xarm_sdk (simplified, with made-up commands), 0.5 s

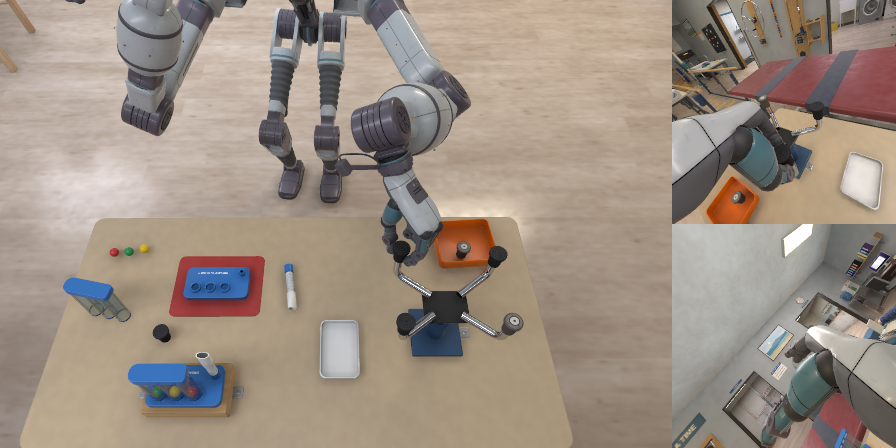R 738 -129 596, 75 64 17, 59 -76 27, 119, tips 21 -14 152, 30 130 154, 6 130 155. L 968 382 228, 18 -10 -98, -54 -84 -2, 9, tips 21 -37 153, 24 -76 155, 9 -56 79. Base. Camera 1459 323 1019, -56 -8 -82, -13 99 -1
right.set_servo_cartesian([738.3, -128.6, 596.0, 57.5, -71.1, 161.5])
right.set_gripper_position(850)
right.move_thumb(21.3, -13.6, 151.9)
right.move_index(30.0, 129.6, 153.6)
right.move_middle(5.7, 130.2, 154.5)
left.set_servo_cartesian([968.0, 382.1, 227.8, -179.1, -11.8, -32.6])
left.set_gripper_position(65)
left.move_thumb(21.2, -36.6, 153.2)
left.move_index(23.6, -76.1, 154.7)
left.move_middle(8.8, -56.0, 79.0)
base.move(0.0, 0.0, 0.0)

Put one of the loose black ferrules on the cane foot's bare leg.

right.set_servo_cartesian([738.4, -128.6, 595.9, 57.5, -71.2, 161.5])
left.set_servo_cartesian([968.2, 382.4, 212.3, -179.0, -11.9, -32.6])
left.set_gripper_position(0)
left.move_thumb(22.4, -45.9, 151.0)
left.move_index(24.8, -66.3, 152.0)
left.move_middle(8.8, -55.2, 79.6)
base.move(0.1, 0.0, 0.0)
